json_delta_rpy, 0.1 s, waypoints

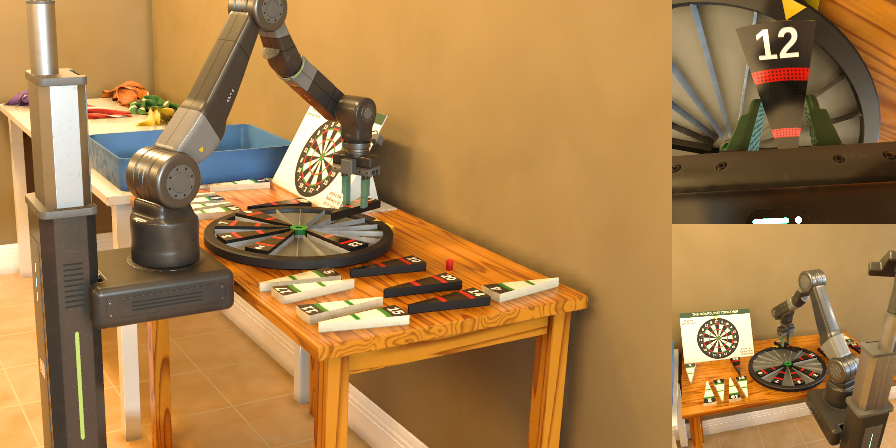R 585 108 93, 0 -1 -100, 48 -88 1, 40. Base. Camera -553 -1919 700, 45 85 -28, 88 -47 2

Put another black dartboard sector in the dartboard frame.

{"arm": {"position": {"x": -8.4, "y": 27.2, "z": -0.2}, "rotation": {"roll": 0.5, "pitch": -0.1, "yaw": 1.8}, "grip": 0.28}, "base": {"forward": 0.1, "left": -0.5, "turn_left": 0.0}}
